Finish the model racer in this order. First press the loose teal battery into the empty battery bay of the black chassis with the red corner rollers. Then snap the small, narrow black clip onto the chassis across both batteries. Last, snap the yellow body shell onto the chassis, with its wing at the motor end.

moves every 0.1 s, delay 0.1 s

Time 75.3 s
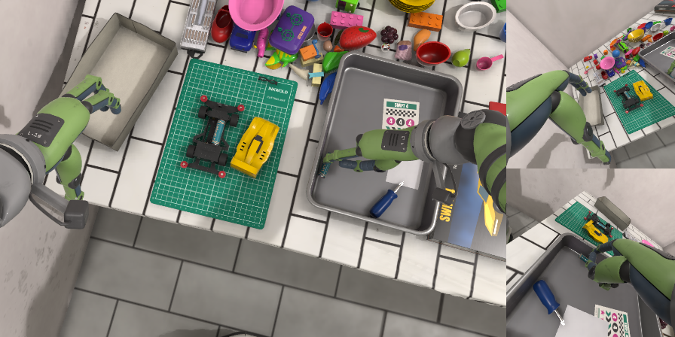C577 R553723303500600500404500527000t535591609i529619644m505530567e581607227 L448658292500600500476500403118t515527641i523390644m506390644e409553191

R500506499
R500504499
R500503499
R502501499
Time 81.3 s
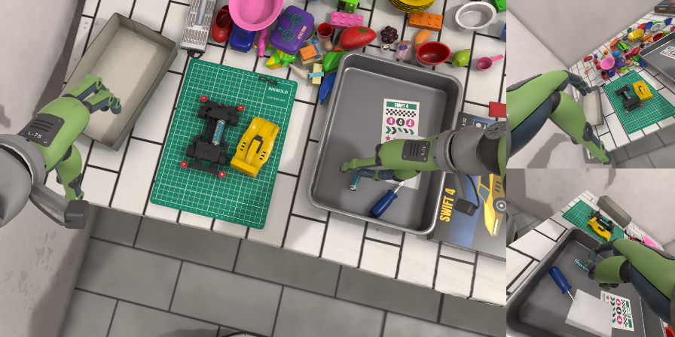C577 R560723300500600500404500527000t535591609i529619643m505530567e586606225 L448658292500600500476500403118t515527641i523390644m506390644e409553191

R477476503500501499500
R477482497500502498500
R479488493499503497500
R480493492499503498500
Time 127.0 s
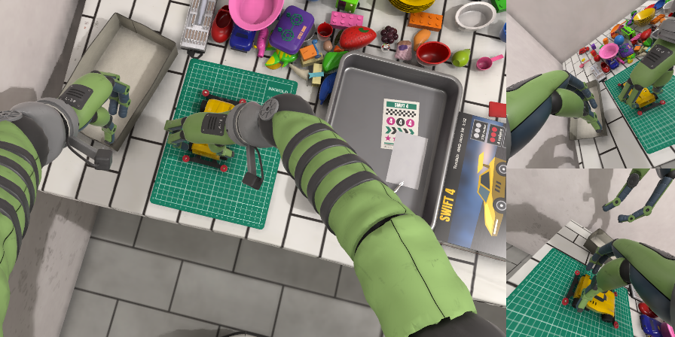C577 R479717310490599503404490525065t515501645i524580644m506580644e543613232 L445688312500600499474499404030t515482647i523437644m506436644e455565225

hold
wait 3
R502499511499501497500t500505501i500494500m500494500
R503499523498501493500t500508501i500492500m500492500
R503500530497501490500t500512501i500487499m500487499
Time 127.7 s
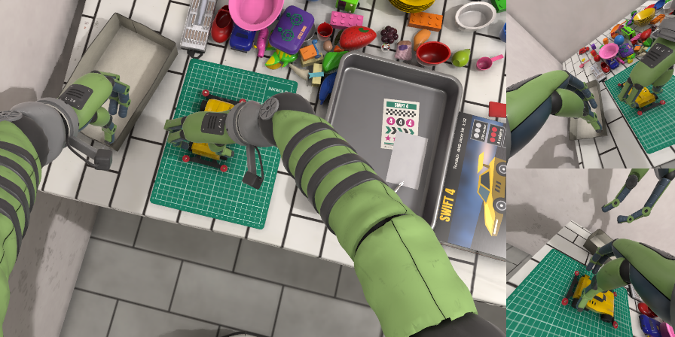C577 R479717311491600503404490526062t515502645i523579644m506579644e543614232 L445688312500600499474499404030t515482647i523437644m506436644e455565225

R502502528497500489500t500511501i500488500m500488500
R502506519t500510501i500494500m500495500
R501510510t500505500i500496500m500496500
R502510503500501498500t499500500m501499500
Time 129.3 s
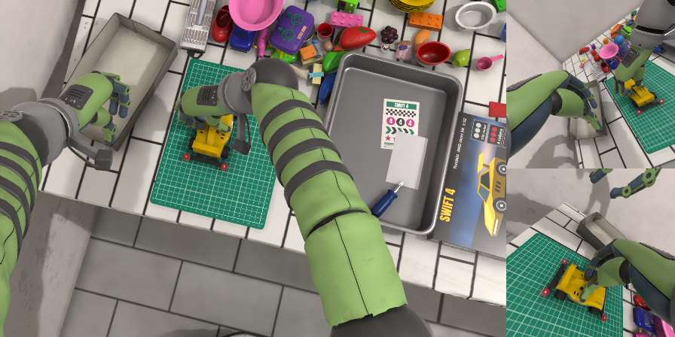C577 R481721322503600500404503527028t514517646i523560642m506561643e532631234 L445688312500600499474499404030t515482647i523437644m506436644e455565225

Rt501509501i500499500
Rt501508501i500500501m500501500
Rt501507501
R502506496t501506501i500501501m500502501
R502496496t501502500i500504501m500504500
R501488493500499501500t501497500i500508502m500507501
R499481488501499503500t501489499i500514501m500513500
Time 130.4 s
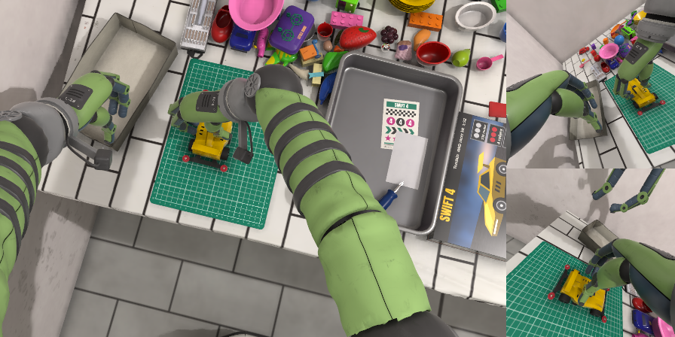C577 R480716317499600500404499527047t515510646i523572644m506572644e535619233 L444688312500600499474499404030t515482647i523437644m506436644e455565225

R498500485501499503500e507489498
Rt500495499
R500499496
hold
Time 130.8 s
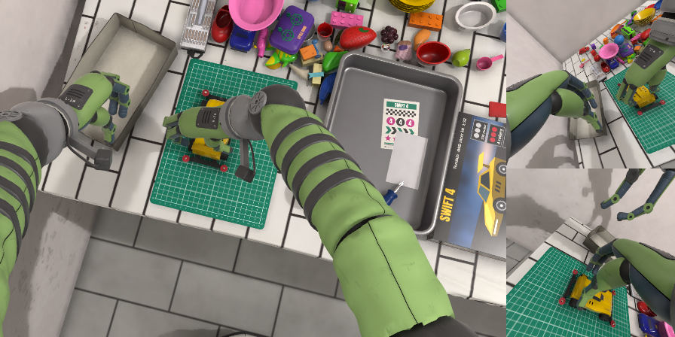C577 R479716311495600502404495526062t515502645i523579644m506579644e538614232 L444688312500600499474499404030t515482647i523437644m506436644e455565225

hold
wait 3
R500502499
R500504498
R500507498
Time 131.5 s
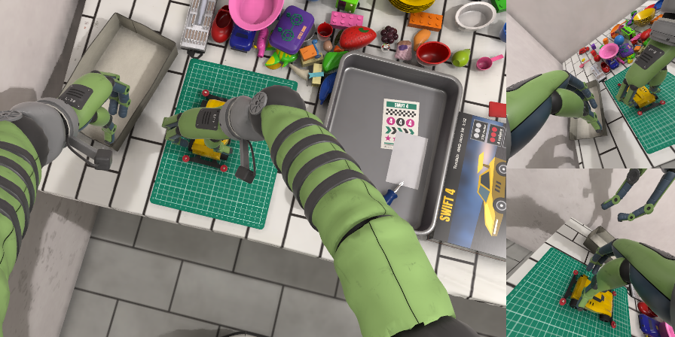C577 R479717311495600501404495526062t515502645i523579644m506580644e538614232 L444688312500600499474499404030t515482647i523437644m506436644e455565225

R500507497
R500508497500501500500
R500507497
hold
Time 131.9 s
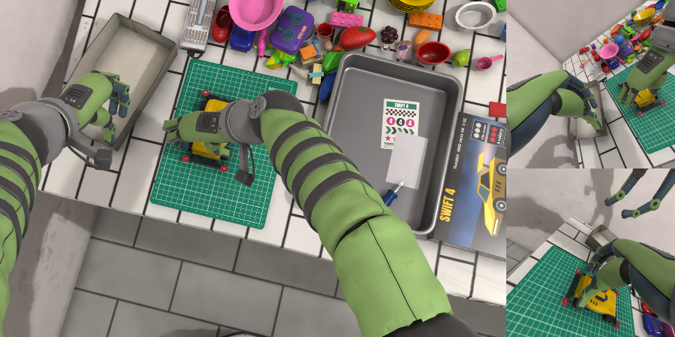C577 R478720311495600501404495526062t515502645i523579644m506580644e538615232 L444688312500600499474499404030t515482647i523437644m506436644e455565225

hold
hold
Rt500503501i500497500m500497500
Rt500509501i500491500m500491500
Rt500512501i500488500m500488500
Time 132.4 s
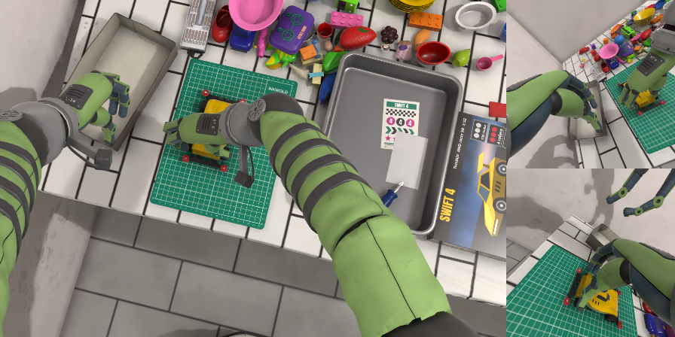C577 R478721310495600501404495527062t515502645i523579644m506579644e539616232 L444688312500600499474499404030t515482647i523437644m506436644e455565225

Rt500498500i500492500m500488500
Rt500501500i500498499m500500499
Rt500506501i499497498m500500498
Rt501513502
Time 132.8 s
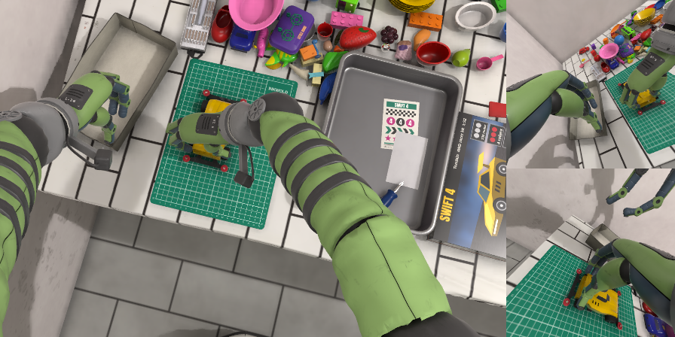C577 R478720310495600501404495527054t515503645i523572644m506571645e539616232 L444688312500600499474499404030t515482647i523437644m506436644e455565225

Rm500499499
Ri500495499m500497499
Rt500508501i500494499
hold
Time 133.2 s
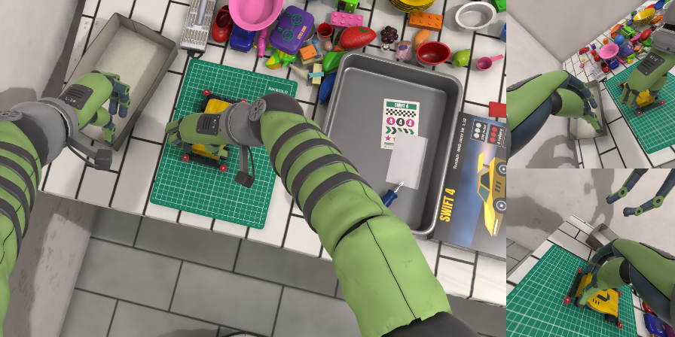C577 R479721310495600501404495527053t515507646i523574644m506575644e539616232 L445688312500600499474499404030t515482647i523437644m506436644e455565225

hold
R500498499
R500496499
R500495499
R501494500
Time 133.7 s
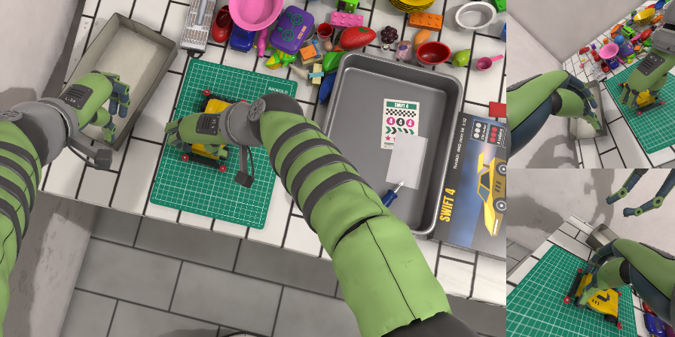C577 R478720310495600501404495527052t515507646i523574644m506574644e538616232 L444688312500600499474499404030t515482647i523437644m506436644e455565225

R501495500
hold
hold
R500498499
hold
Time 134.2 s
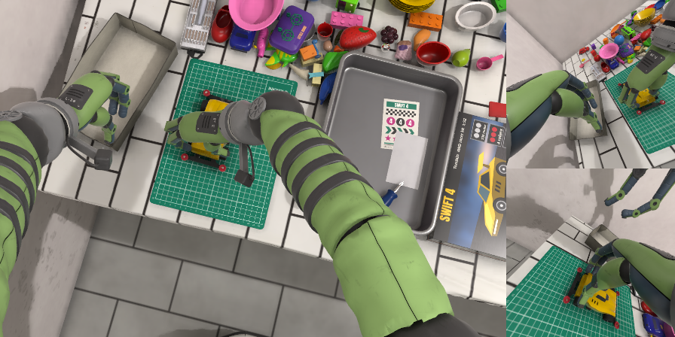C577 R479719310495600501404495527052t515507646i523574644m506574644e539615232 L444688312500600499474499404030t515482647i523437644m506436644e455565225

hold
hold
hold
hold
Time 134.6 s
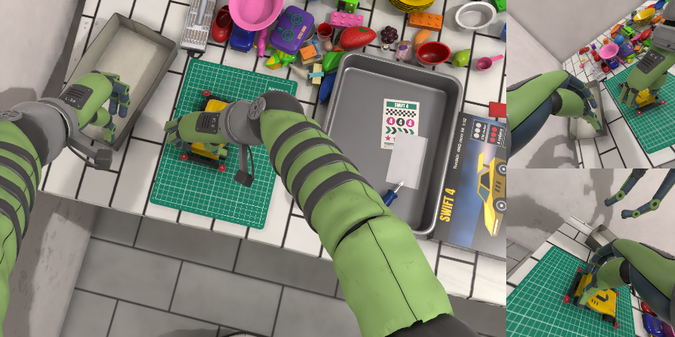C577 R478719310495600501404495527052t515507646i523574644m506574644e539615232 L444688312500600499474499404030t515482647i523437644m506436644e455565225

R501500499
R501502499
R501503499
R500503499t501506501i499496499m500497499
Rt500502501i500499500m500499500
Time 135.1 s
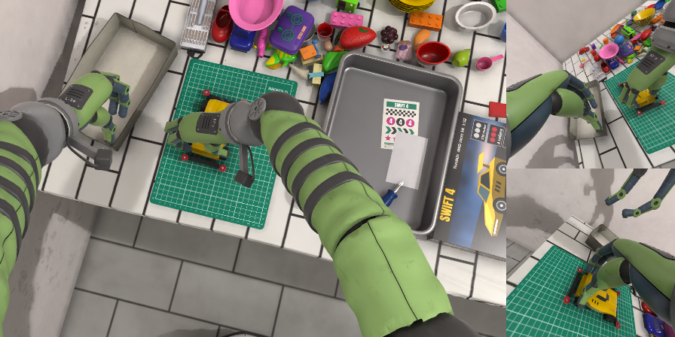C577 R479720310495600501404495527052t515507646i523574644m506574644e539615232 L444688312500600499474499404030t515482647i523437644m506436644e455565225

Rt500499500i500501500m500501500
Rt500499500i500501500m500502500
Rt500498500i500502500m500502500
Rt500498500i500502500m500503500
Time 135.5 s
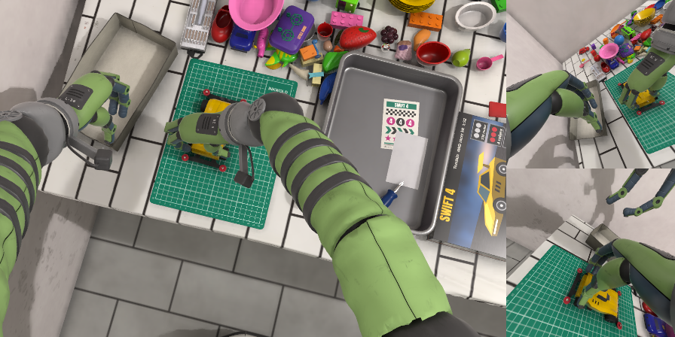C577 R478720310495600501404495527055t515505646i523575644m506576644e539616232 L444688312500600499474499404030t515482647i523437644m506436644e455565225

Rt500498500i500502500m500502500
Ri500502500
Rt500497499i500503500m500502500
R501496499t500498499m500502500
R501491499
R501481499
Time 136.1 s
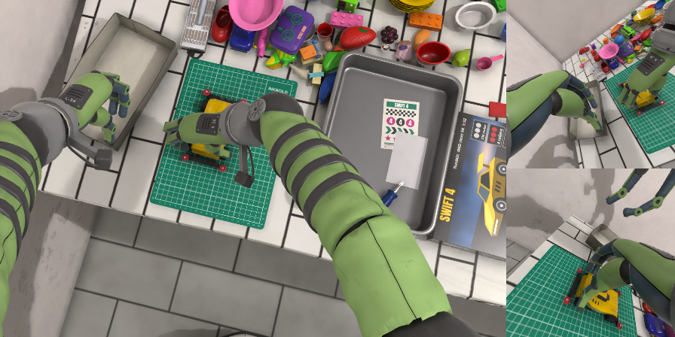C577 R478720310495600501404495527063t515502645i523579644m506579644e539616232 L444688312500600499474499404030t515482647i523437644m506436644e455565225

R501471497
R504461490
R508455481
R512453473e514451480
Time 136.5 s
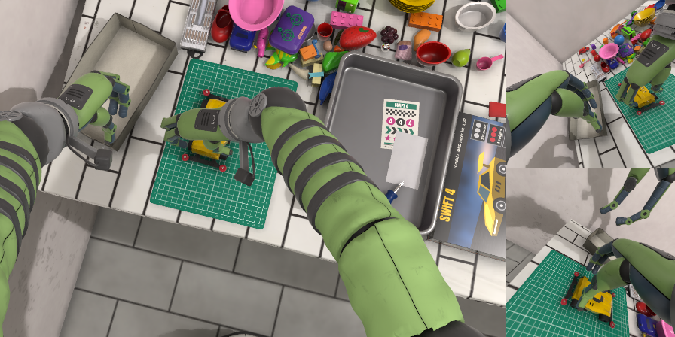C577 R479712309495600502404495527063t515502645i523580644m506580644e540609230 L444689312500600499474499404030t515482647i523437644m506436644e455565225

R514457470e515452478
R513463471e514459479
R511471475e512468482
R507481483e508481488
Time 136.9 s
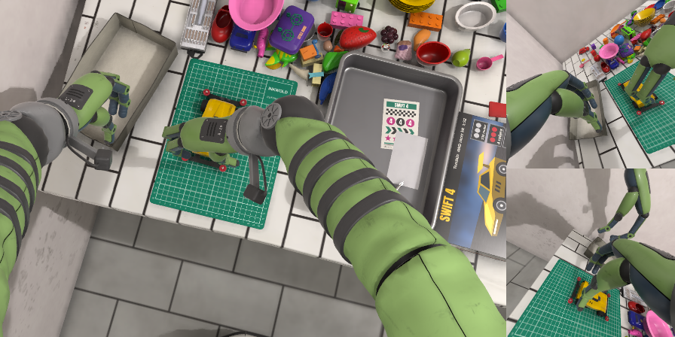C577 R483698301495600502404495527063t515502645i523580644m506580644e545593223 L444688312500600499474499404030t515482647i523437644m506436644e455565225

R504490491e503491495
Re500499499
hold
hold
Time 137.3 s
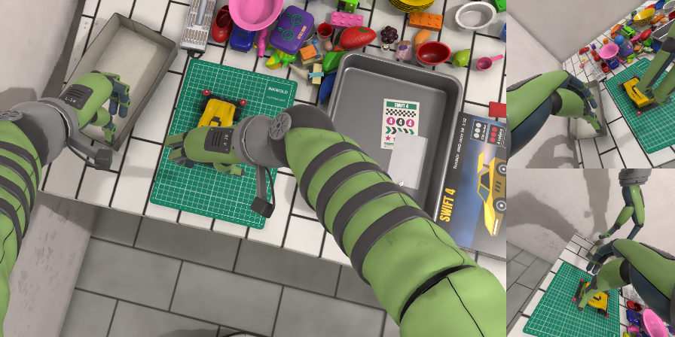C577 R485693296495600502404495527063t515502645i523580644m506580644e547588220 L445688312500600499474499404030t515482647i523437644m506436644e455565225

hold
hold
hold
hold
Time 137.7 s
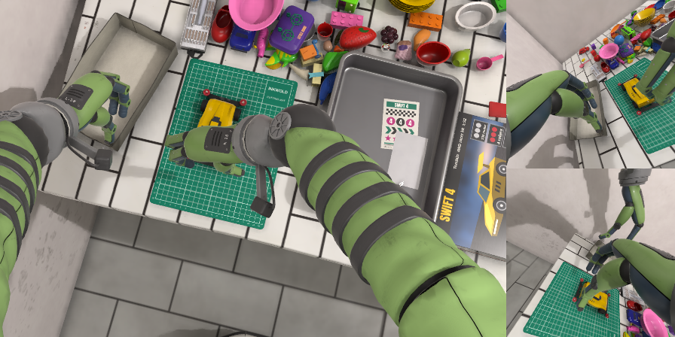C577 R485693296495600501404495527063t515502645i523580644m506580644e547588220 L445688312500600499474499404030t515482647i523437644m506436644e455565225

hold
hold
hold
hold
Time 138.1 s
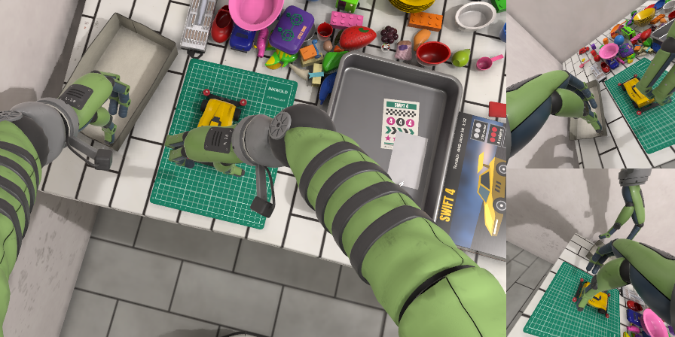C577 R485693296495600501404495527063t515502645i523580644m506580644e547588220 L445688312500600499474499404030t515482647i523437644m506436644e455565225

done
